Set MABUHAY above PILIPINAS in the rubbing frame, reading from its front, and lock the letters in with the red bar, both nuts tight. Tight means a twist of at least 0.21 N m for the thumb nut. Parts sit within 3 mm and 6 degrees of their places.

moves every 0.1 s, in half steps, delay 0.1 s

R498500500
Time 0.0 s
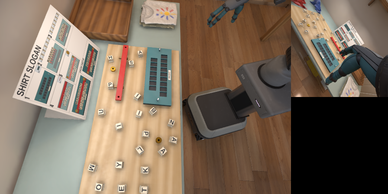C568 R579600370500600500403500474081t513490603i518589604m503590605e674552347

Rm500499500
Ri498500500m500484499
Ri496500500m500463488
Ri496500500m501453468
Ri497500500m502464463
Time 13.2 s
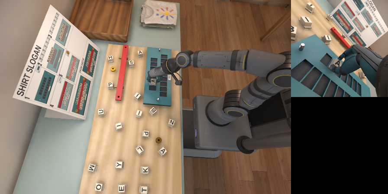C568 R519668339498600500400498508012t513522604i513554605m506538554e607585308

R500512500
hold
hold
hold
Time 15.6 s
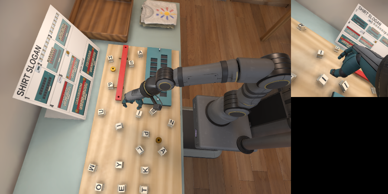C568 R491653297496597474401500516026t513513604i513566605m506537562e597586307

R399520366477506507500
R397526362477506507500
R394530357479506506500
R396532354479508506500
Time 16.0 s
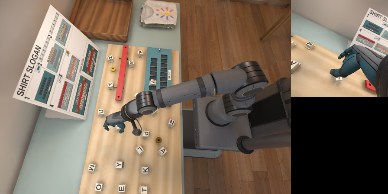C568 R471657269492591460402501521026t513513604i513566605m506537563e575595301

R405534361481508506500
R418534376483506506500
R437532404487504505500
R456530432490502505500
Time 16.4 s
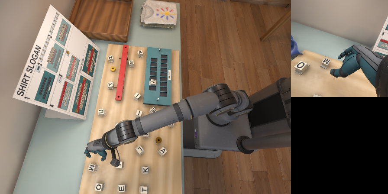C568 R456663245489586451403501524026t513513604i513566605m506537563e561610290

R476520464494502505500
hold
hold
hold
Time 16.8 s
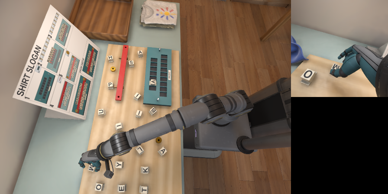C568 R453665240487585449403500525026t513513604i513566605m506537563e558615287

hold
hold
R498498504
R496498504
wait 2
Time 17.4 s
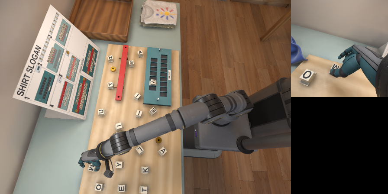C568 R453665240487585449403500525026t513513604i513566605m506537563e558615287

hold
R500468502
R500444502
R500446502
R502472502
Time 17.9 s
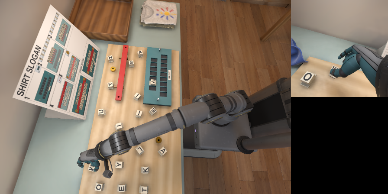C568 R453659240487585449403500525026t513513604i513566605m506537563e559614287

hold
hold
hold
hold
B498499500
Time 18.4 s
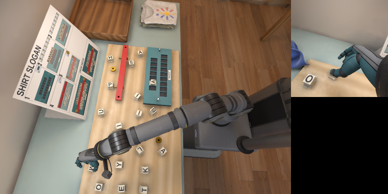C568 R453657240487585449403500525026t513513604i513566605m506537563e559614287

B496498500
R500498502
hold
hold
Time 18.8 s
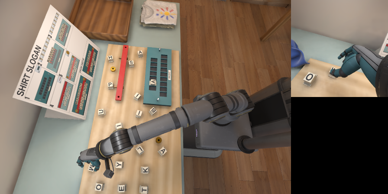C568 R454657241487585449403500525026t513513604i513566605m506537563e560614288

hold
hold
R500512500
R498526498
R496538498
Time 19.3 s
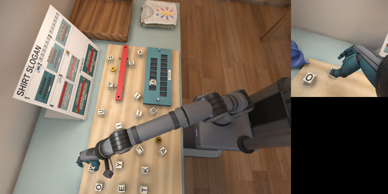C568 R454659241487585449403500525026t513513604i513566605m506537563e560614287

R496538498
R498526500
hold
hold
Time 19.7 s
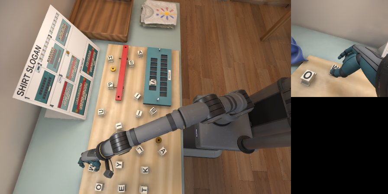C568 R453665240487585449403500525026t513513604i513566605m506537563e559616287

hold
hold
hold
R502498500
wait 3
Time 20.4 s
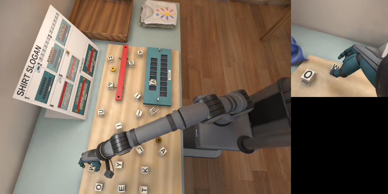C568 R454665240487585449403500525026t513513604i513566605m506537563e559616287

R500470502
R500446502
R500448502498500500500
hold
R500494502
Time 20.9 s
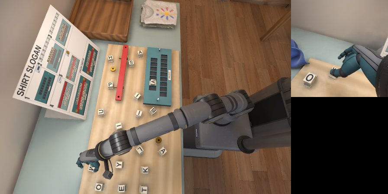C568 R454658240487585449403500525026t513513604i513566605m506537563e559615287

hold
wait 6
R500512502
R500528502
R498540502
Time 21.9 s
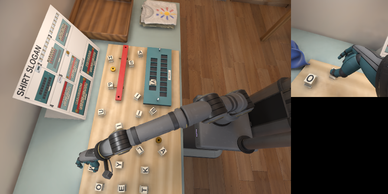C568 R454658240487585448403500525026t513513604i513566605m506537563e559615287

R498538502
R498524502
R500512502
hold
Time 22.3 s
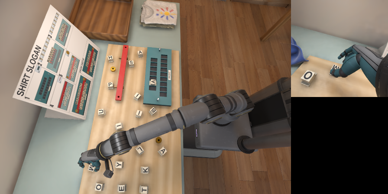C568 R453665240487585448403500525026t513513604i513566605m506537563e559616287

hold
hold
R500468502
R500444502
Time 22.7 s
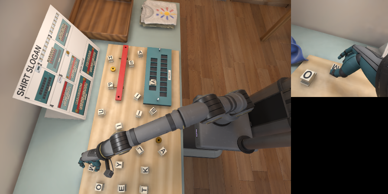C568 R453664240487585448403500525026t513513604i513566605m506537563e559616287

R500446502
hold
hold
hold
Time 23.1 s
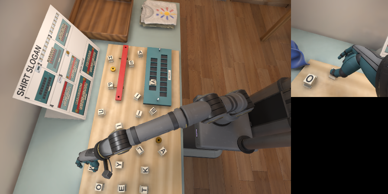C568 R453657240487585448403500525026t513513604i513566605m506537563e559615287

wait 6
R500512502
R500528502
R500538502
R500538502
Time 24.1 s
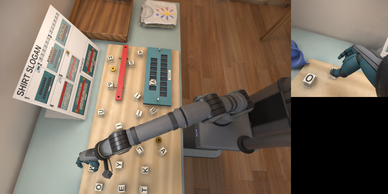C568 R453660240487585448403500525026t513513604i513566605m506537563e559615287

R500524502
hold
hold
R502500500
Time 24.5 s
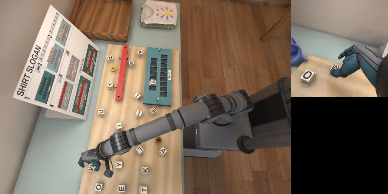C568 R453665240487585448403500525026t513513604i513566605m506537563e559616287

hold
hold
R500468502
R500444502
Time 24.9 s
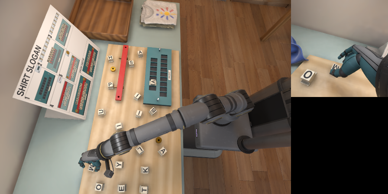C568 R453665240487585448403500525026t513513604i513566605m506537563e559616287

R500446502
hold
hold
hold
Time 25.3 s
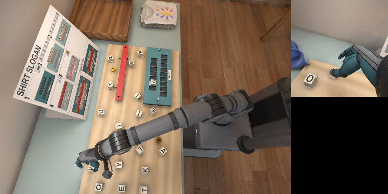C568 R453657240487585448403500525026t513513604i513566605m506537563e559615287

R500498502
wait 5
R500514502
R500528502
R500540502
R500538502
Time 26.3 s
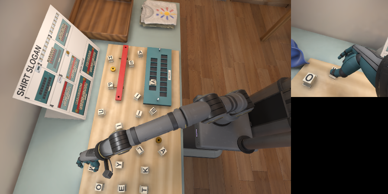C568 R453661240487585448403500525026t513513604i513566605m506537563e559615287

R500526500
hold
hold
R500498502
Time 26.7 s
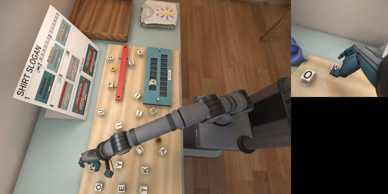C568 R453665240487585448403500525026t513513604i513566605m506537563e559616287

hold
R500494502
R500470502
R500446502
R500450502
R500472502
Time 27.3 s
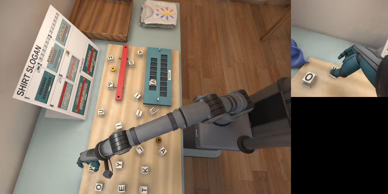C568 R453658240487585448403500525026t513513604i513566605m506537563e559615287

hold
hold
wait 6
R500512502
R500528502
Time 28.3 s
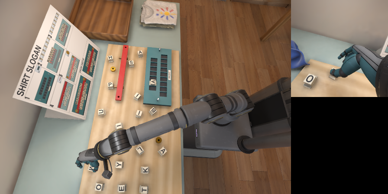C568 R453657240487585448403500525026t513513604i513566605m506537563e559615287

R500538502
R500538502
R500524502
R500512502
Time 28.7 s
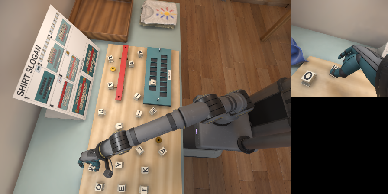C568 R453664240487585448403500525026t513513604i513566605m506537563e559616287

hold
hold
hold
R502470500
R502446500
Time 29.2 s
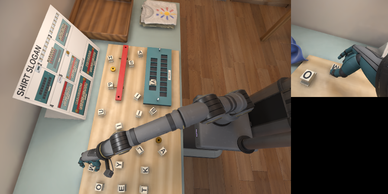C568 R453664240487585448403500525026t513513604i513566605m506537563e559616287

R500446500
R500472502
hold
hold
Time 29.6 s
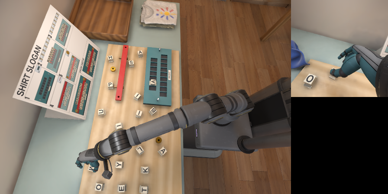C568 R453657240487585448403500525026t513513604i513566605m506537563e559615287

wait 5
R500512502
R500528502
R500538502
R500538502
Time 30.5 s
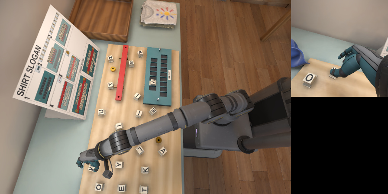C568 R453661240487585448403500525026t513513604i513566605m506537563e559615287

R500524502
R500512502
hold
hold
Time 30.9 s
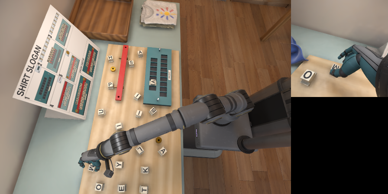C568 R453665240487585448403500525026t513513604i513566605m506537563e559616287

hold
R500470502
R500446502
R500446502
hold
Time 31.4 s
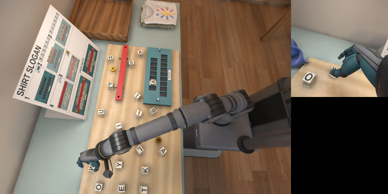C568 R453658240487585448403500525026t513513604i513566605m506537563e559615287

hold
hold
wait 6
R500512502
R500528502
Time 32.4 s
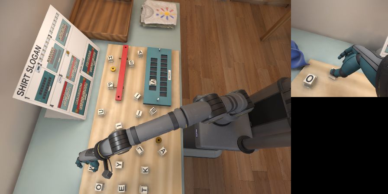C568 R453657240487585448403500525026t513513604i513566605m506537563e559615287

R500538500
R500538500
R500524500
R500512502
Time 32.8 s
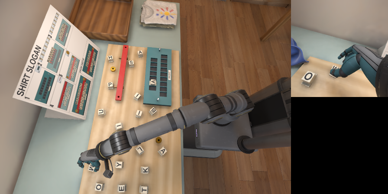C568 R453664240487585448403500525026t513513604i513566605m506537563e559616287

hold
hold
hold
R500470502
R500446502
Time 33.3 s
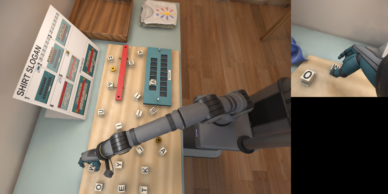C568 R453665240487585448403500525026t513513604i513566605m506537563e559616287

R502446502
hold
hold
hold
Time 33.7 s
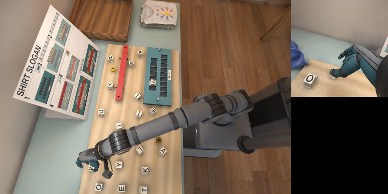C568 R454657240487585448403500525026t513513604i513566605m506537563e559615287

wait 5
R500512502
R500528502
R500540502
R500538502
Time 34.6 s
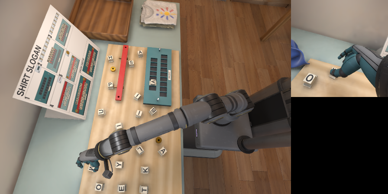C568 R454661240487585448403500525026t513513604i513566605m506537563e559615287

R500524502
hold
R500502500
hold
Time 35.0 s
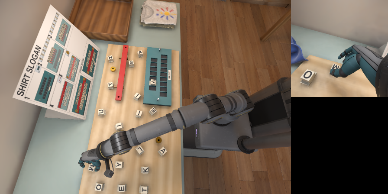C568 R453665240487585448403500525026t513513604i513566605m506537563e559616287

hold
R500470502
R500446502
R500446502
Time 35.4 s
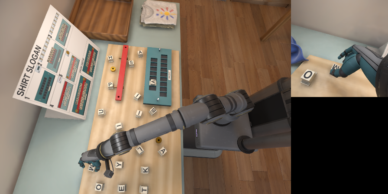C568 R453662240487585448403500525026t513513604i513566605m506537563e559615287

hold
R500492502
hold
hold
